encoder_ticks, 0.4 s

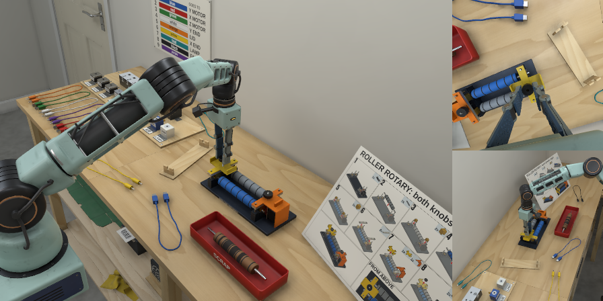R joints 12 62 47 66 -44 69 -140, 648 126 114, 0 0 -100, 10 99 0, 26. Torso joints 435. Base. Camera -72 -739 888, 54 63 -56, 77 -64 2
2182,2756,2585,2799,1546,2834,455,26,435,0,0,2048

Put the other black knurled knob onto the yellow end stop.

2182,2759,2583,2801,1545,2828,456,0,435,0,0,2048
